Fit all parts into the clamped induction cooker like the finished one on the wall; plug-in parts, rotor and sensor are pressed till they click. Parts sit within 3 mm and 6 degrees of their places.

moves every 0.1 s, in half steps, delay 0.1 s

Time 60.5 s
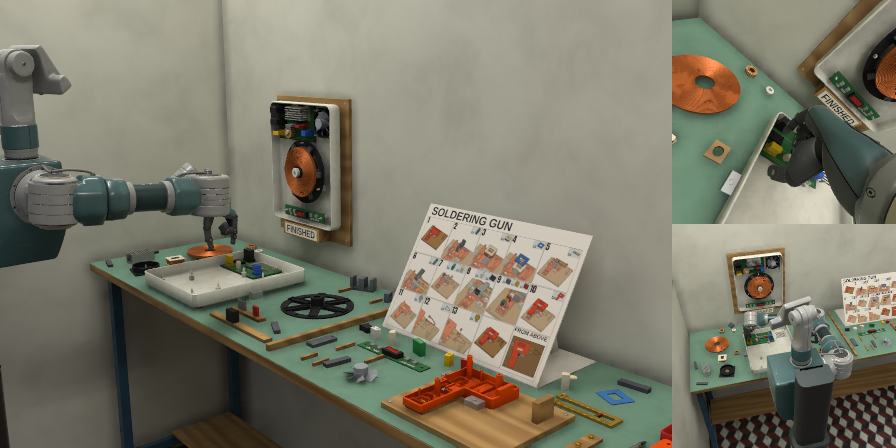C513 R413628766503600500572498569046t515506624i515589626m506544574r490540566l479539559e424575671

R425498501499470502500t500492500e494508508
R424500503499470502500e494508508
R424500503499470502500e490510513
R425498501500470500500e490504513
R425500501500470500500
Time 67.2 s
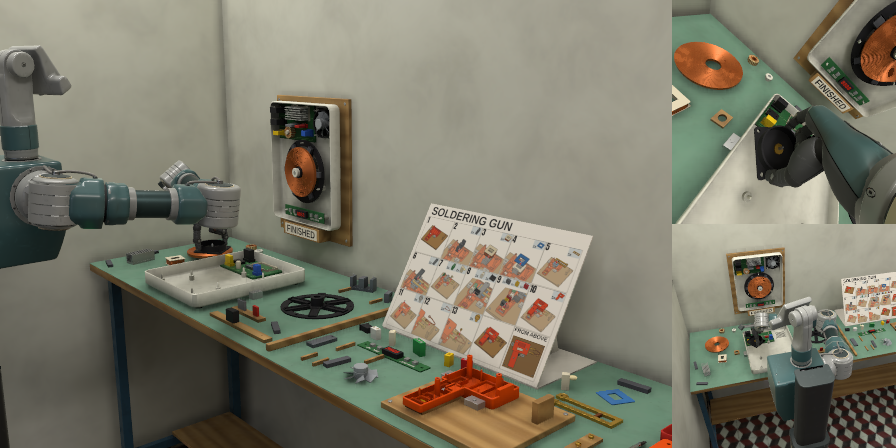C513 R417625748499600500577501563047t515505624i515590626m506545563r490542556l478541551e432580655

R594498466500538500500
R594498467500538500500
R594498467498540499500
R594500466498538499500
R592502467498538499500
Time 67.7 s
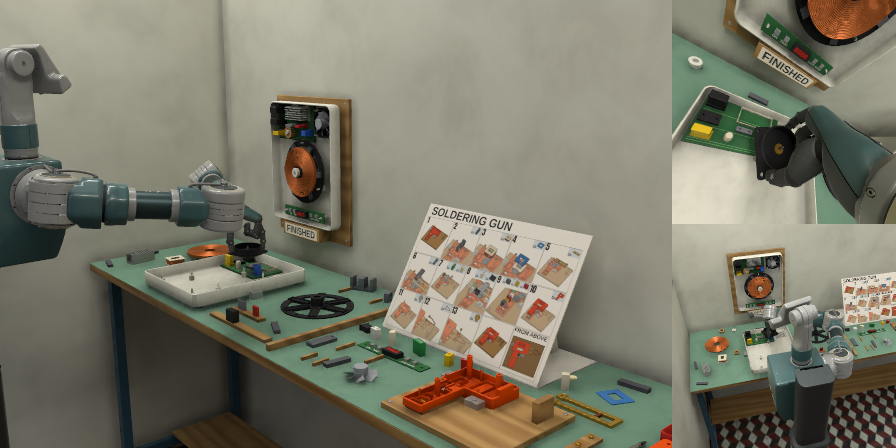C513 R442625740499600499595501533047t515505624i515590626m506545563r490542556l478541551e435579649

R582514469501534498500
R566526475501528498500
R538534484501516498500
R512530497
R497518501
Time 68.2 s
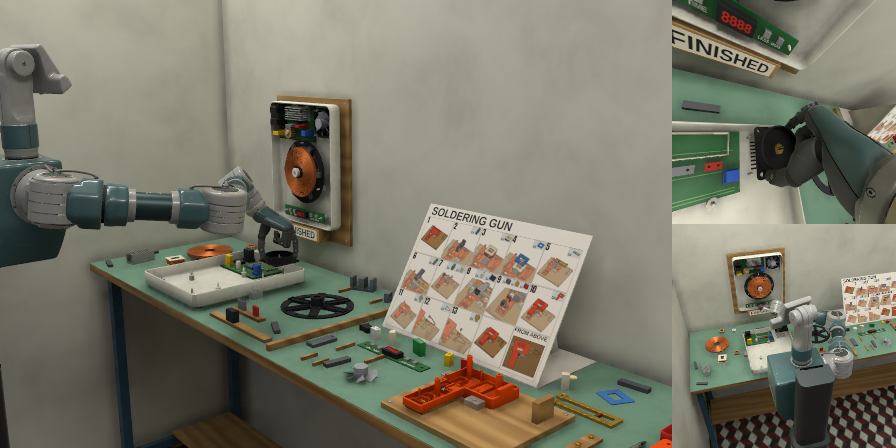C513 R459631733500600500600500510047t515505624i515590626m506545563r490542556l478541551e435581647

hold
hold
hold
Rt499518499r500501499
hold
hold
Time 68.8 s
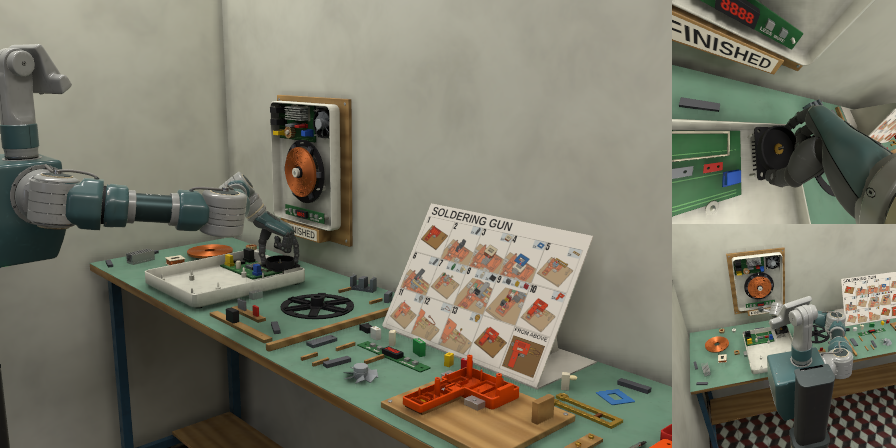C513 R459633734500600500599500510047t515505624i515590626m506545563r490543556l478541551e435581647

hold
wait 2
Rt502518499
hold
R496500500
hold
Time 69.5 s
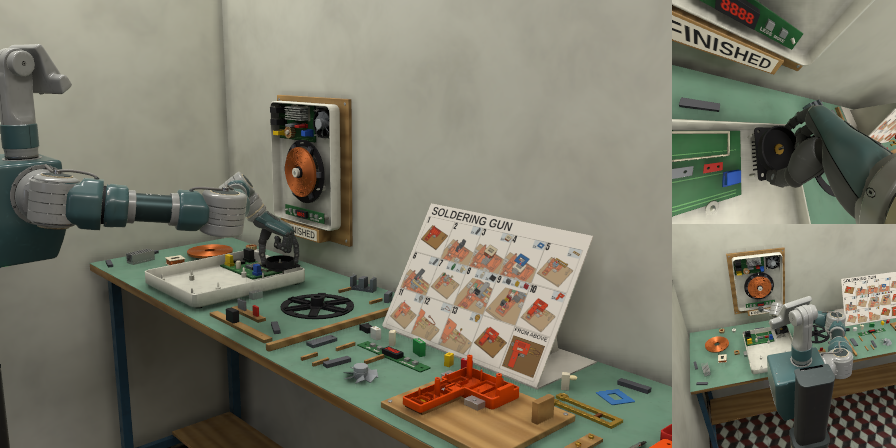C513 R459633734500600500599500510047t515505624i515590626m506545563r490543556l478541551e435581647

hold
hold
R495512502497500497500
R494526504498500495500
R494528504498500495500
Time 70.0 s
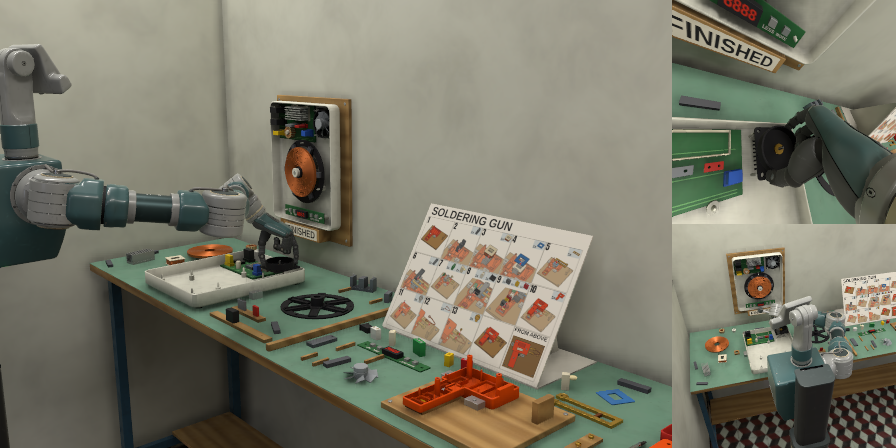C513 R459636734502600499599498510047t515505624i515590626m506545563r490543556l478541551e435583648

R497520501
R497514501
R496514500
R496514500
R496514500e497516501
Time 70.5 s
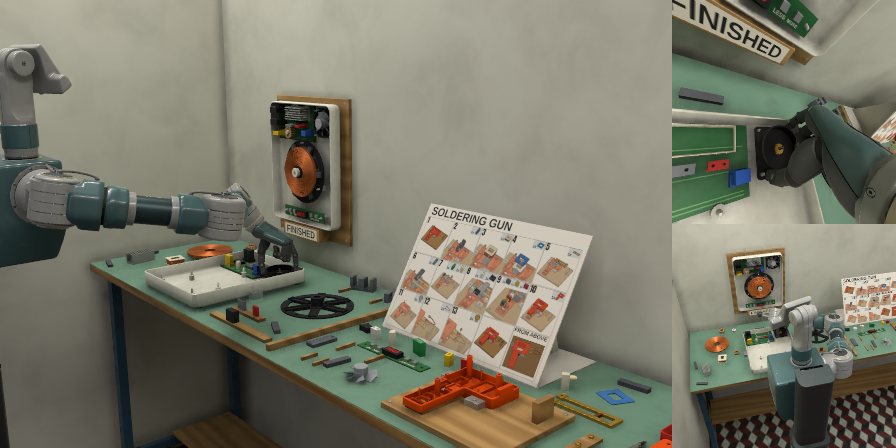C513 R459641734503600498599497510047t515505624i515590626m506545563r490543556l478541551e434585649

R497514501
R497512501
R497506501
hold
hold
Rt501509500i501490500
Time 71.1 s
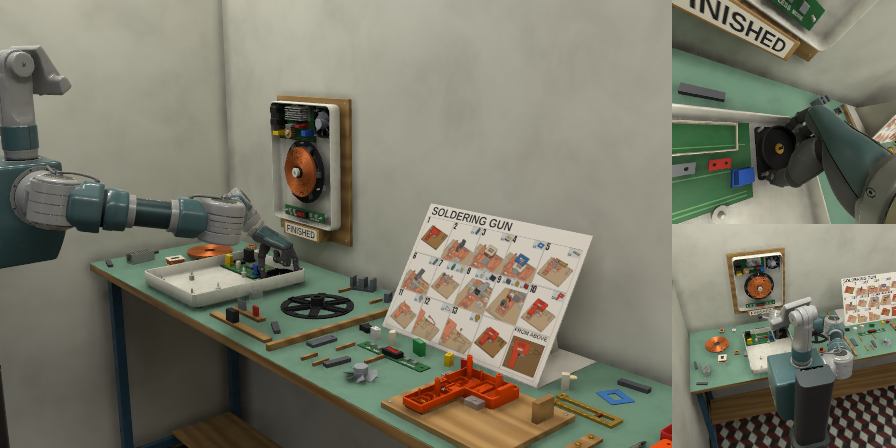C513 R459643734503600499599497510047t515506624i515590626m506545563r490543556l478541551e434587649

Rt500500501i500499500
Rt500499500i500501500
Rt500499500i500501500
Rt501498500i500502501
Rt501497500i500502500
Rt501495500i500503500
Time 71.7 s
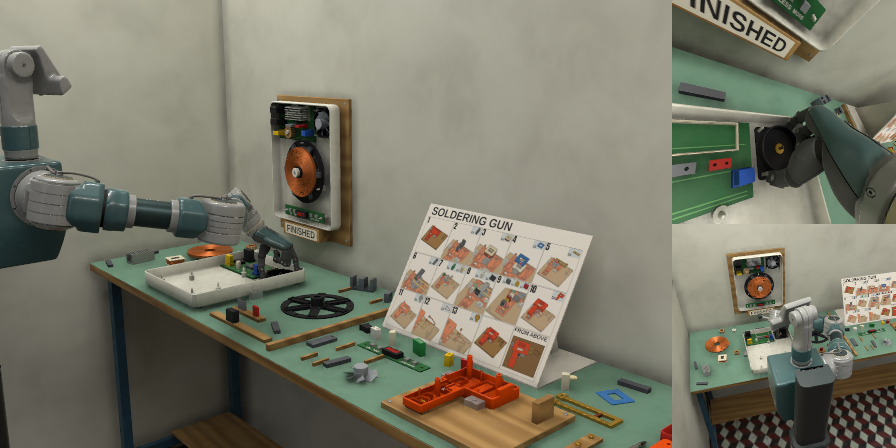C513 R459643734503600498599498510051t514504624i515594626m506545563r490543556l478541551e434587649

Ri500501500
Rt501494500i500499500
R497498501i500499500
Rt501497500
R498496499
R498496499t500501500
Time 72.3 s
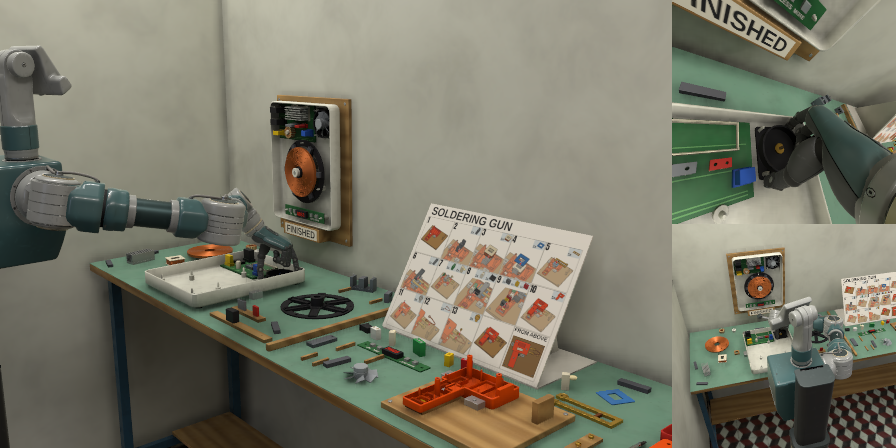C513 R459643734503600498599497510058t515497624i515594626m506545563r490543556l478541551e434587649

Rm500500501r500500501l500500501
Rm500499505r500498504l500500503
Ri500501500m500499506r500499504l500499503
Rm500500506
R496486500t500505500i500495500m500500507r500499507l501498506
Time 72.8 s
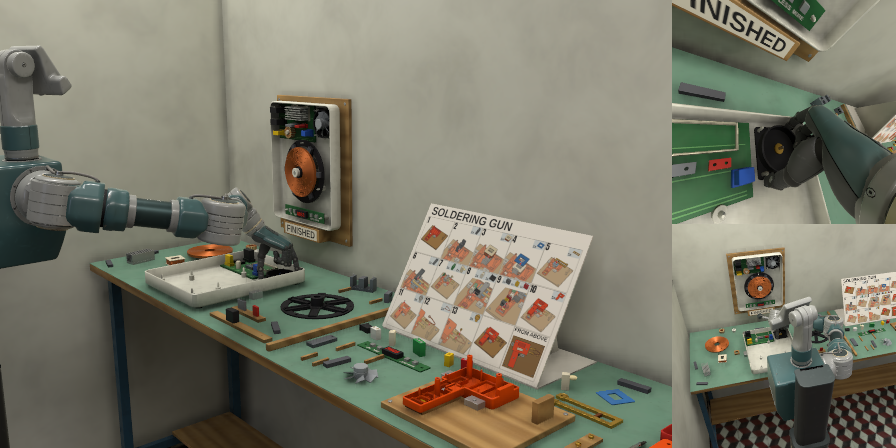C513 R459643734503600498599497510056t515498624i515595626m506544569r490542560l478541554e434587649

R496466500t500511500i500489500
R497444492500498500500t500511500i500489500
R494432480500496500500t500511500i500503500
R491438457500492500500t500510500i500507500
R490458434499486502500t500510500
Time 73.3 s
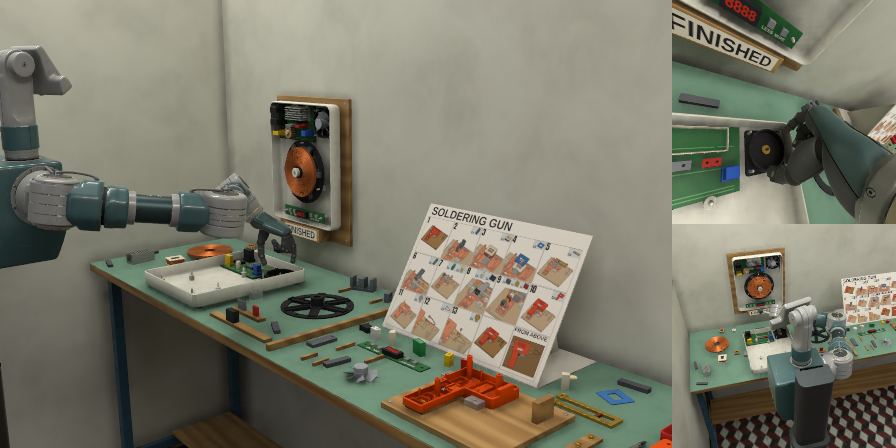C513 R458630730503600499599497513040t515513625i515592626m506544574r490540566l479539559e437580643

R490480419499482502500t500509500
R490492414499480502500t500509500
R487498415499480502500t500508500i500501500
R487500415499480502500t500508500
R487500415500480500500t500499499i500497500
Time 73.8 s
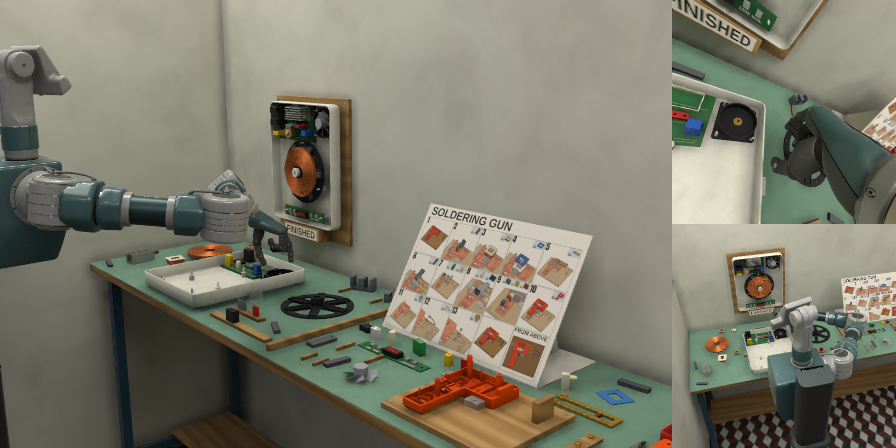C513 R456627708502600499595498530028t515526625i515595626m506544574r490540566l479539559e440579617

R487500415500480500500t501504498i501488501m500500498r500500498l500500499
R487500415499480502500t500502500i500497500m500500501r500500501l500500501
R487500415499480502500t500500501i500495500r500500501
R488500414499482502500t500499501i500493499r500500501l500500501
R488498414499482502500t500502500i500491499
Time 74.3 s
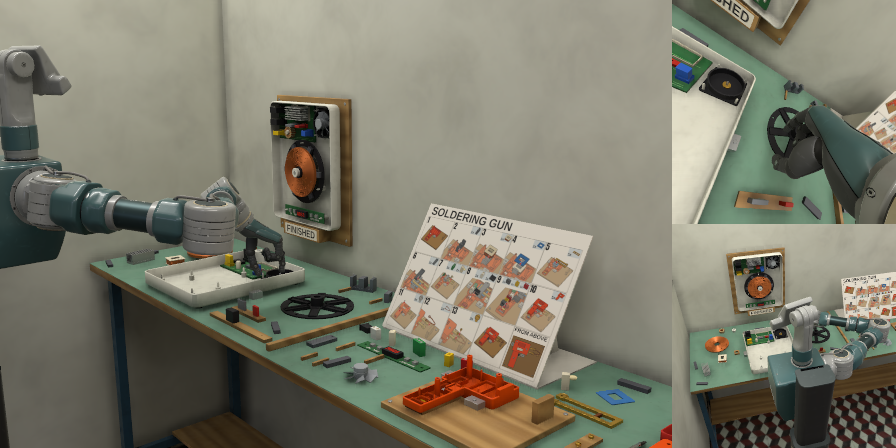C513 R453627685501600499588499547022t515527625i515585626m506544575r490540566l479539560e434577590

R487500415500480500500i500490500
R487502415502480501500t500503500i500489500
R488510420501482503500i500488500
R490524430499484502500i500487500
R493534453500488500500t500504499i500496499m500500499l500500499
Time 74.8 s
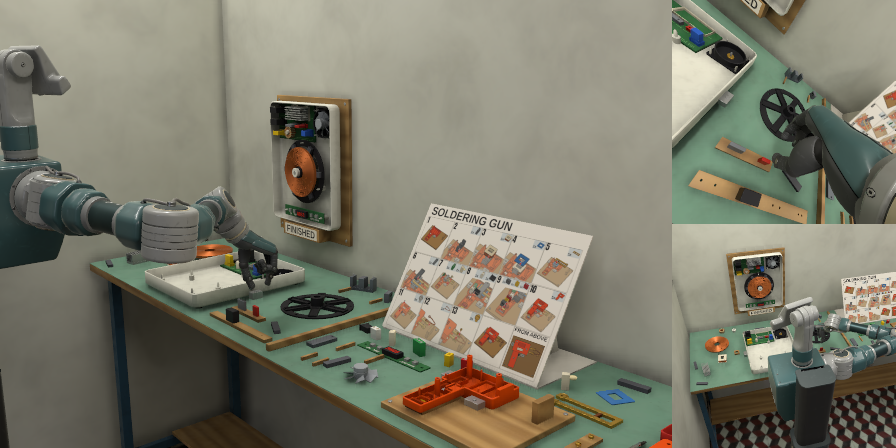C513 R451630664500600500579500561011t515530624i515568626m506544575r490540566l478539560e421573567

R495534478t500512497i501491498m500500497r500500497l501500497
R497524497t500498500i500499500m499500500r499500500l501500500
R499512502t500502499i501494499m500499500r500500499l501500500
Rt499494502i499502501m500500501r500500502l500500501
Rt500501500i500499500r500500501
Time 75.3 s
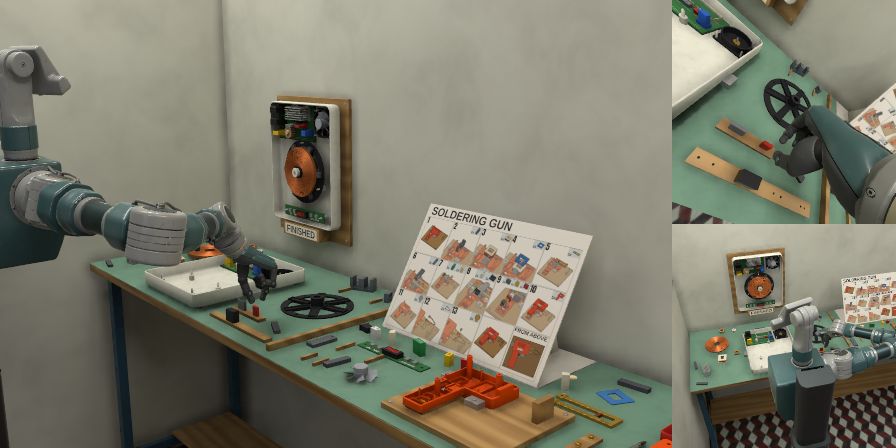C513 R451635661500600500578500563005t515533624i516562625m506543574r490540566l479539559e419574564

Rt501507498i501494498m500500498r500500498l500500499
Rt500498500i500500501m500500501r500500501l500500501
Ri499502501m500500501r500500501
Rr500500501l500500501
hold
R495504506
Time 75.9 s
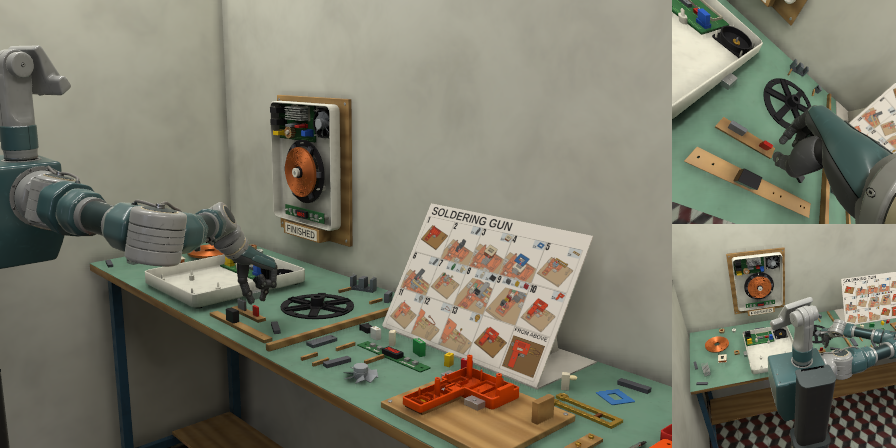C513 R451635661500600500578500563007t515531624i515563626m506544574r490540566l479539560e419574564

R493514515500502500500
R494524517
R494528513
R495524506
R497518501
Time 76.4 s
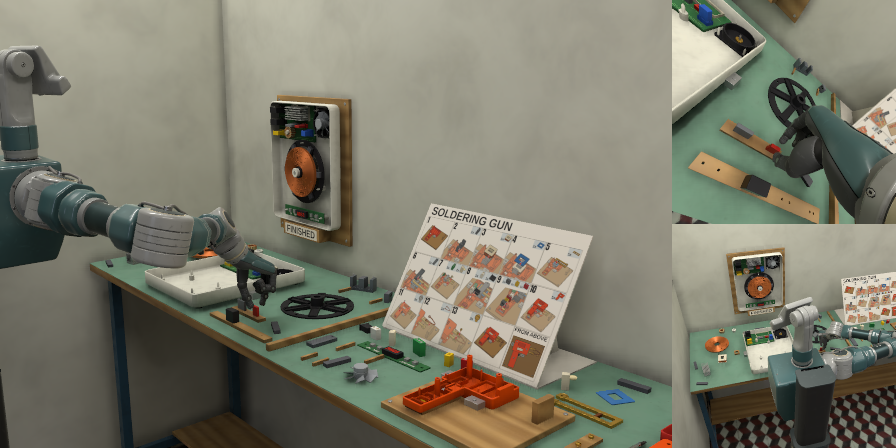C513 R450640664500600500578500562007t515531624i515563626m506544574r490540566l478539560e421576567

R498510499
R497504501
hold
hold
hold
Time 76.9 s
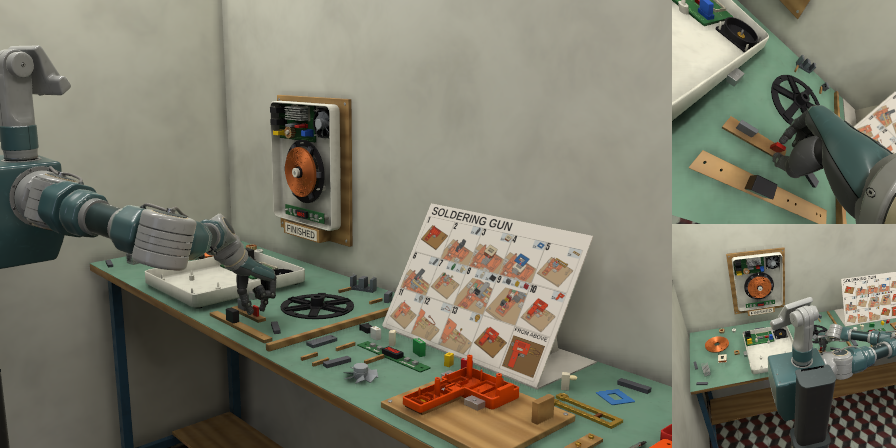C513 R450642664500600500578500562007t515531624i515563626m506544574r490540566l478539560e421576568

Rt500504500i501495500
hold
Rt500504500i501494500
Rt500504500i500494500
Ri500495500
Rt500504500i501494499
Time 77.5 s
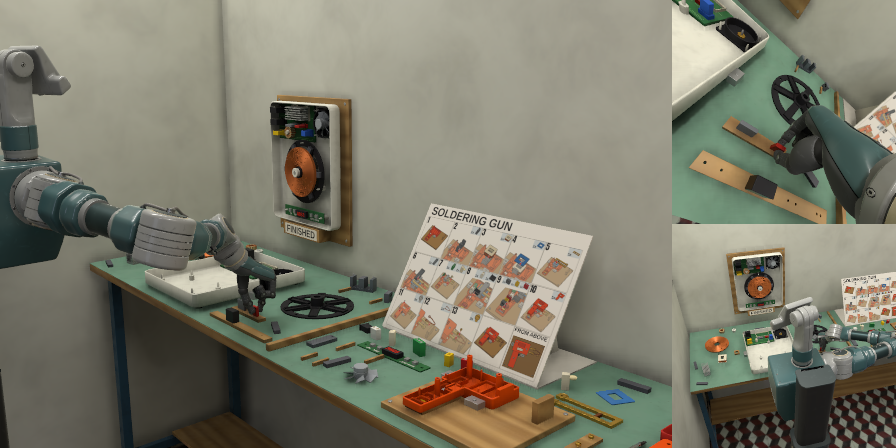C513 R450642664500600500578500562000t515536624i516556626m506544574r490540566l478539560e421576568

Rt500502499
Rt501507498i502491497m500500498r500500498l501500498
Rt501512496i502487495m500500497r500500497
Rt501513496m500500497r500500497l501500497
Rt501513496i502486495m500500497r500500497
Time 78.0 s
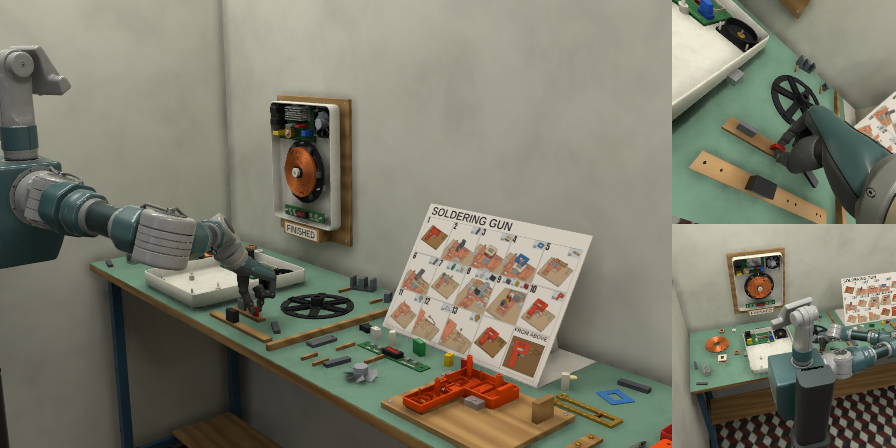C513 R450642664500600500578500562000t515537624i516554626m506544572r490540564l479539558e421576568

R497500501i502487495m500500497r500500497l501500497
Rm500500497r500500497
Rm500500497r500500497l500500498
Rm500500497r500500497l500500498
hold
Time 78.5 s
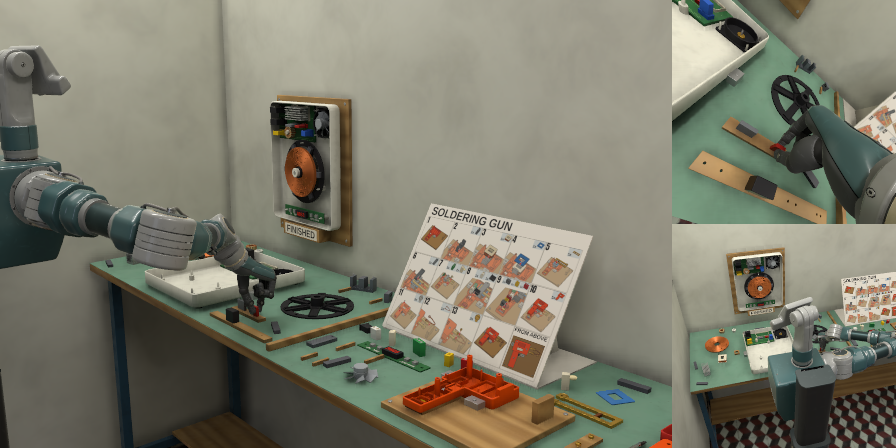C513 R450642664500600500578500562000t515537624i516554626m506544567r490540559l479539554e421576568

R498496499m500500497r500501498l500501498
R498486499
R497466501
R496440500m500501498r499501499l500501499
R495426515
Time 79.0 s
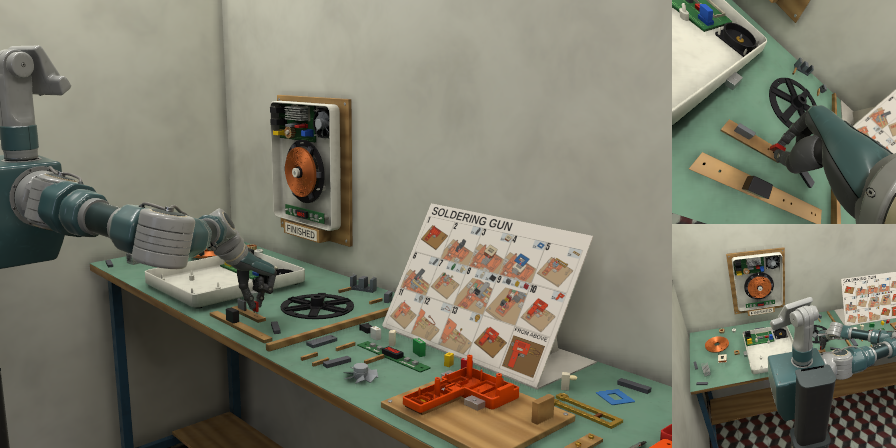C513 R450636664500600500578500562000t515537624i516554626m507544564r490541557l479540552e421575567

R494422543
R492438576t502513495r500501499l500501499
R492464597e558506592
R490486610e558506605
R489496611
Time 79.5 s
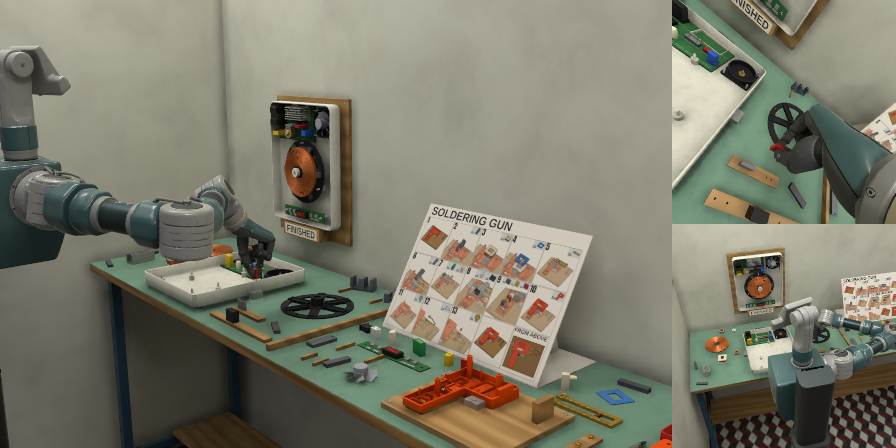C513 R449623684500600500578500562000t515537624i516554626m507545563r490542556l478542551e432575585

R488498611
R488498611
R489498611
R489500611
R489500611
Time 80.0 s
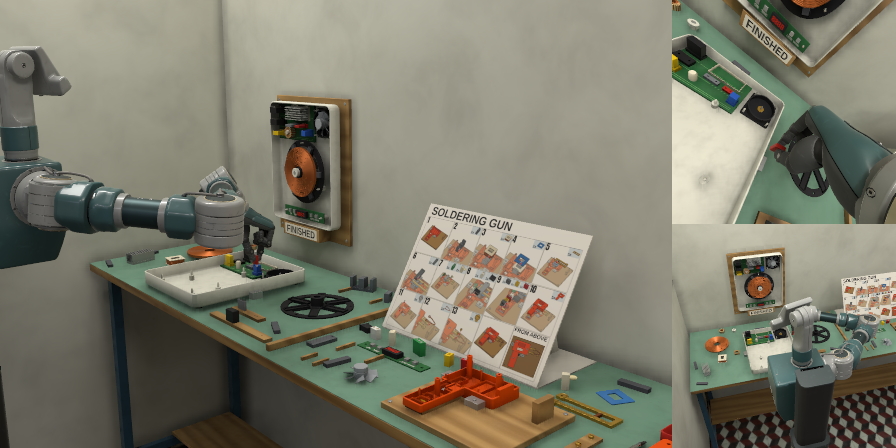C513 R446623713500600500578500562000t515537624i516554626m507545563r490542556l478542551e440578615

R489498611
R489498611
R488500611
R489510603
R492524586
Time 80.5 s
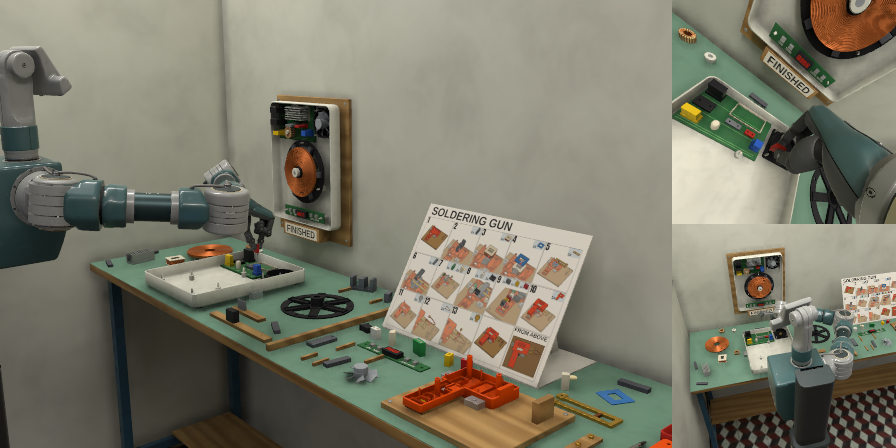C513 R444624742500600500578500562000t515537624i516554626m507545563r490542556l478542551e437578643

R494536557
R497538525
R498530504
hold
hold
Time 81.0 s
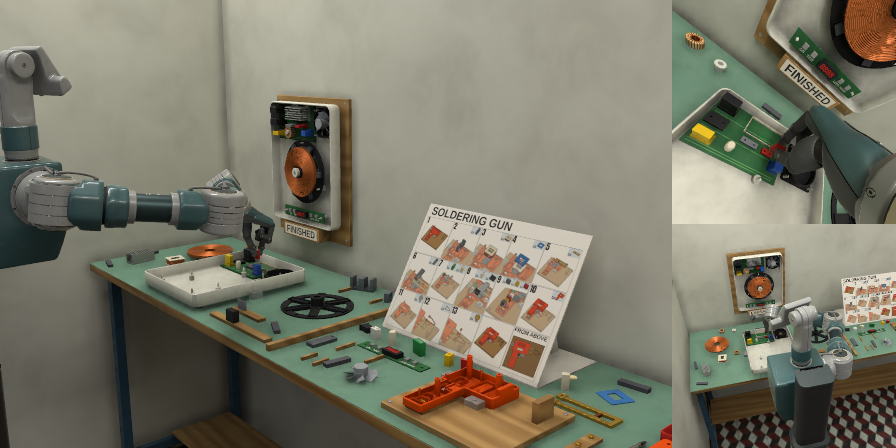C513 R443632749500600500578500562000t515537624i516554626m507545563r490542556l478542551e434582650

hold
hold
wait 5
R497508501501504498500
R497516501502508496500t503512496r500501500
R496522500500508496500
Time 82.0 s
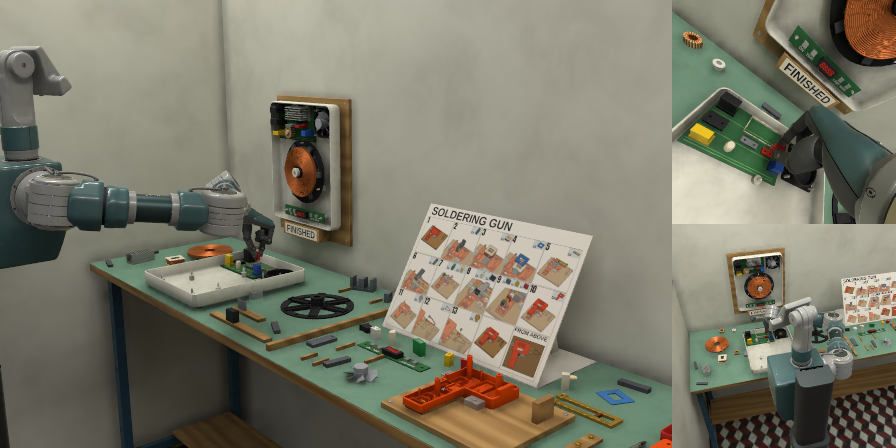C513 R443633749501600501580498560000t515537624i516554626m507545563r490542556l478542551e434583651

R496518500500504496500
R496512500
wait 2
R497498501
hold
R497500501
R497504501
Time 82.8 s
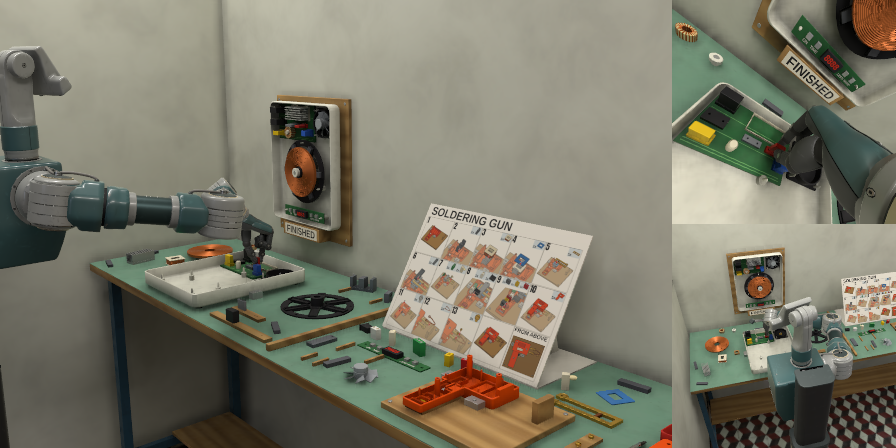C513 R443636749503600501581497558000t515537624i516554626m507545563r490543556l478542551e433584651

R497506501
R498506499
R498504499
hold
hold
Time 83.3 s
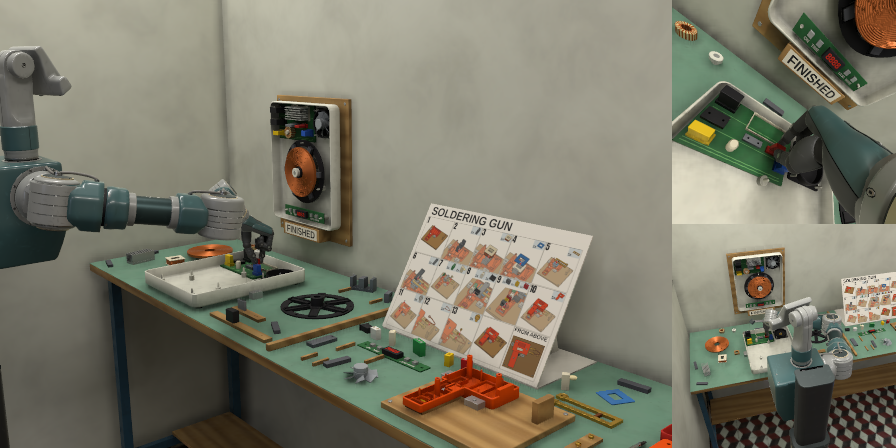C513 R443637749503600501581497558000t515537624i516554626m507545563r490543556l478542551e433584651

R497506501t503520492i504480491m500500501l500500501
R496512498t505529487i506471485
R496516498t505530486i506471484
R496518498m500500499l501500500
hold
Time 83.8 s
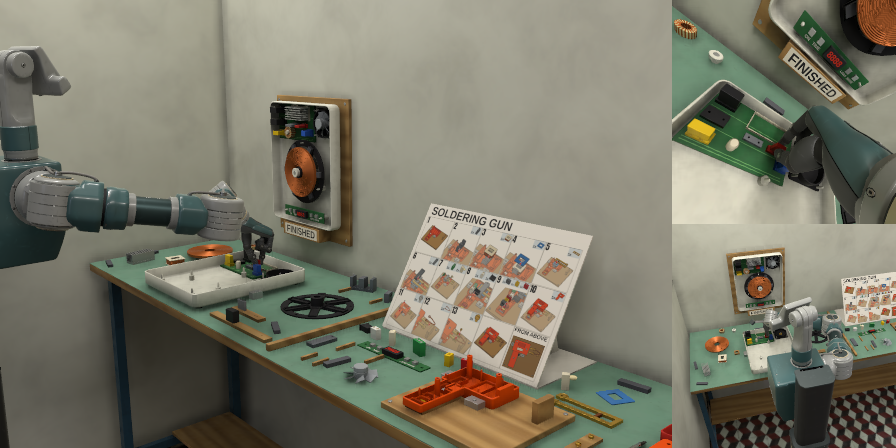C513 R443639749503600501581496558000t515538624i516553626m507545564r490543556l478542551e433585651

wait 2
R496514498
R496520498
R495526498
R495530498
R493530501t504528487i506470484
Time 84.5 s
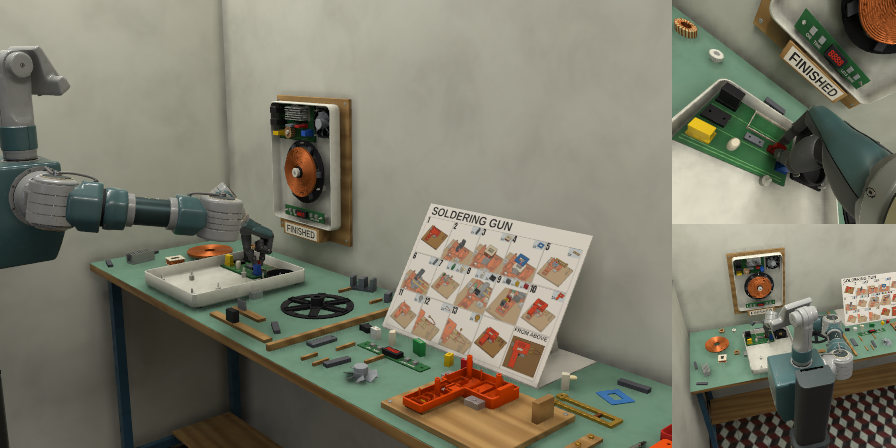C513 R443639749504600502581496558000t515539623i516554626m507545563r490543556l478542551e433586651

R491528505
R494524504
R496518500
R498512499
R500506500
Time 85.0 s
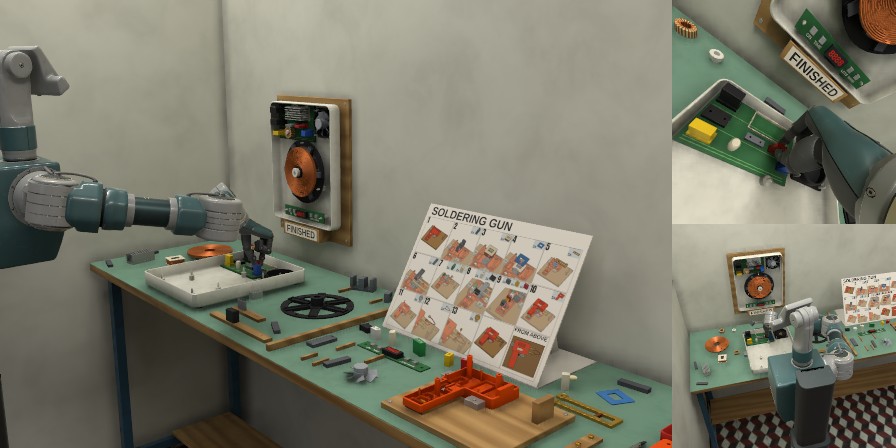C513 R443639749504600501581496558000t514539623i516554626m507545563r490543556l478542551e433585652

R498504499
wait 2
Rt502515494i503484493
R497504501t499500500i500499500
R497502501t500499500i500501500
Rt500499500i500502500
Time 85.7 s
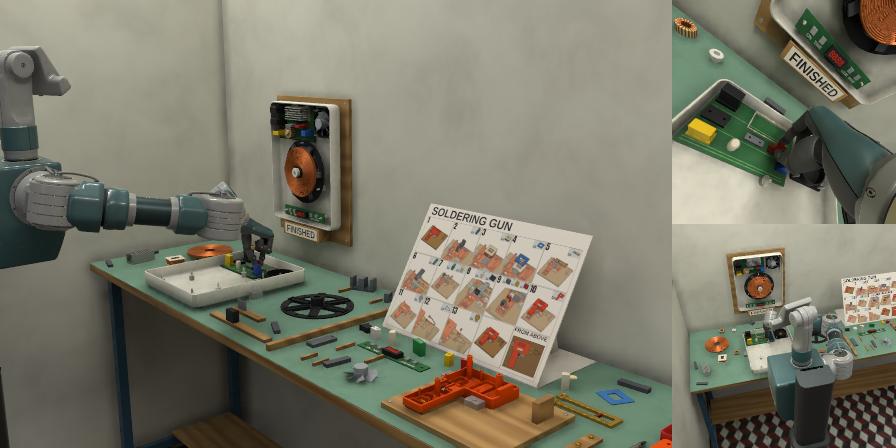C513 R443639750503600501581497558000t514537624i516555626m507545563r490543556l478542551e433585652

R496500498t501499500
R496498498t501498500i500502500
Rt501495500i499506499m500499504r500499502l500499501
Rt500496500i499506499r500498506l500498505
Rt500498501i499504500m500499508r500499505l500499504
